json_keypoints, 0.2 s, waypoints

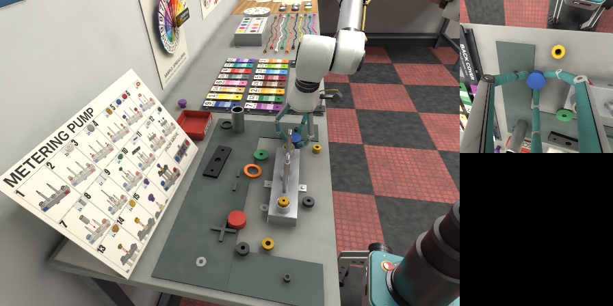R 480 -114 16, 10 -18 -98, 29 95 -14, 40, tips 0 -26 200, 22 13 200, -24 14 200. Base. Camera 396 558 550, 31 -68 -66, -93 -36 -7
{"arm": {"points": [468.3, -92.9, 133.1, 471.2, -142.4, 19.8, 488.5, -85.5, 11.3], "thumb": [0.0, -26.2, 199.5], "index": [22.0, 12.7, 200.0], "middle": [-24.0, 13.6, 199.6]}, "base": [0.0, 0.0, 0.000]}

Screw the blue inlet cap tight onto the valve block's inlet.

{"arm": {"points": [468.3, -93.0, 132.8, 473.7, -134.5, 18.3, 486.0, -93.7, 12.2], "thumb": [0.0, -15.2, 196.5], "index": [8.0, 4.7, 195.0], "middle": [-9.0, 5.6, 195.6]}, "base": [0.0, -0.2, 0.000]}
